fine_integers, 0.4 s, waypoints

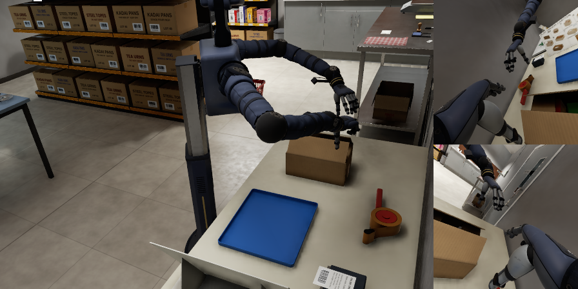R 496 -249 1044, 29 23 -93, 72 58 37, 96, tips 15 -12 123, 24 105 125, 6 106 126, -11 40 74, -21 38 74. L 573 -28 1041, 3 -45 -89, -6 89 -46, 96, tips 15 12 123, 21 -106 124, 4 -107 125, -13 -107 122, -28 -104 102. Base. Camera -46 -1505 1786, 2 87 -49, 99 -7 -9
49587,-24883,104356,12642,26465,5127,9600,1532,-1235,12298,2356,10466,12468,612,10621,12570,-1060,3994,7390,-2104,3801,7382,57311,-2839,104127,-1061,30411,-7329,9600,1469,1184,12311,2095,-10582,12417,399,-10652,12483,-1279,-10669,12192,-2783,-10422,10228,0,0,0

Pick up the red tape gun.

50094,-25413,103476,13356,26248,4943,8973,1538,-394,12446,2392,9567,12535,622,9768,12520,-949,3981,6599,-2157,3878,5954,56992,-3065,103790,-645,30509,-7001,9600,1469,1184,12322,2084,-10495,12426,402,-10655,12479,-1289,-10704,12196,-2837,-10402,10252,-21,0,2
